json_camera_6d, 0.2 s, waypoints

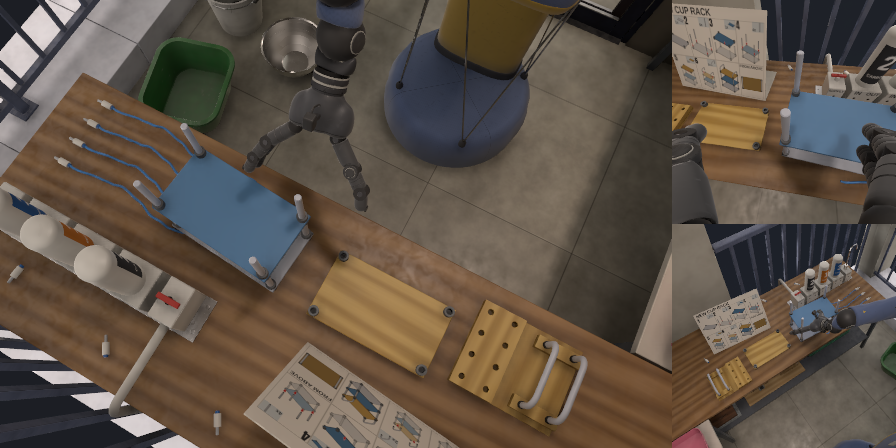R -55 -71 907, -24 84 48, -92 -36 17, 152, tips 0 -108 166, 15 107 168, -15 106 168. Base. Camera 1112, 0 -28 -96
{"arm": {"position": [-0.055, -0.071, 0.907], "rotation": [-0.318, 0.404, -0.858, -0.918, -0.358, 0.172], "gripper": 0.152, "thumb": [0.000, -0.108, 0.166], "index": [0.015, 0.107, 0.168], "middle": [-0.015, 0.106, 0.168]}, "base": [0.000, 0.000, 0.000]}

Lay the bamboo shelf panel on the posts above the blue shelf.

{"arm": {"position": [-0.055, -0.071, 0.907], "rotation": [-0.318, 0.405, -0.857, -0.918, -0.358, 0.172], "gripper": 0.152, "thumb": [0.000, -0.108, 0.166], "index": [0.015, 0.107, 0.168], "middle": [-0.015, 0.107, 0.168]}, "base": [0.016, 0.000, 0.000]}
